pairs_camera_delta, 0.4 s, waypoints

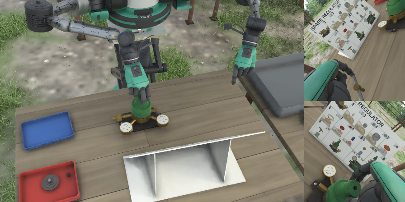R -39 -22 1088, -3 63 77, 38 72 -58, 32, tips 12 22 124, 24 69 125, 6 69 125, -10 43 56, -22 42 51. L 348 -105 1205, -4 64 77, 32 -72 61, 43, tips 15 -8 125, 15 -85 125, 6 -45 63, -10 -43 56, -22 -42 51. Base. Camera 982, 4 -64 -76

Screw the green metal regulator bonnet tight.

R: position x=+1 y=+1 z=+0 rotation rx=-2.4 ry=+32.4 rz=+39.8 grip=-15 thumb thumb_x=+6 thumb_y=+21 thumb_z=-5 index index_x=-1 index_y=-11 index_z=-3 middle middle_x=+0 middle_y=-10 middle_z=-3 ring ring_x=+0 ring_y=+1 ring_z=+0 little little_x=+0 little_y=+0 little_z=-1 | L: position x=+1 y=-1 z=+0 rotation rx=+0.0 ry=+0.0 rz=+0.0 grip=-15 thumb thumb_x=+1 thumb_y=-13 thumb_z=+0 index index_x=+2 index_y=+12 index_z=+0 middle middle_x=+0 middle_y=+0 middle_z=+0 ring ring_x=+0 ring_y=+0 ring_z=+0 little little_x=+1 little_y=+1 little_z=+0 | base forward=+0 left=+0 turn_left=+0.0
